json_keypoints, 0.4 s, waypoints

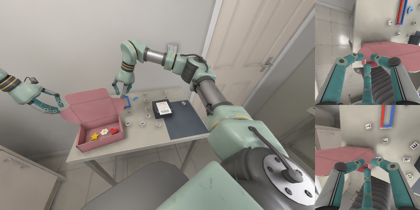R 609 -127 1069, 15 36 -92, -63 -68 -36, 19, tips 0 -17 147, 15 9 147, -16 9 147. L 662 170 1068, 1 -38 -93, 35 -87 36, 21, tips 0 17 147, 16 -9 147, -16 -9 147. Base. Camera 99 -45 1413, 63 -40 -67, -53 -85 0
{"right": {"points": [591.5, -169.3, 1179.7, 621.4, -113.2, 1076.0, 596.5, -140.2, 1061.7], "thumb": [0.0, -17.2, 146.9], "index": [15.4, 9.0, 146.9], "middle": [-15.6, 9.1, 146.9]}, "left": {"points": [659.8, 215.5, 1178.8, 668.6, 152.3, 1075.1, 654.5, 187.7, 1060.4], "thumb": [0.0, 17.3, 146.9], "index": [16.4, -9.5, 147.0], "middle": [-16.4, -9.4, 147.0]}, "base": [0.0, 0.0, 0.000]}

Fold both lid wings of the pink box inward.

{"right": {"points": [592.4, -161.1, 1153.9, 617.6, -111.2, 1047.1, 603.3, -126.8, 1038.9], "thumb": [0.0, -7.9, 146.9], "index": [8.0, 4.5, 146.9], "middle": [-8.1, 4.5, 146.9]}, "left": {"points": [659.7, 211.6, 1151.4, 665.7, 155.4, 1044.8, 657.1, 176.8, 1035.9], "thumb": [0.0, 8.1, 146.9], "index": [9.1, -5.1, 146.9], "middle": [-9.2, -5.1, 146.9]}, "base": [-0.1, 0.0, 0.000]}
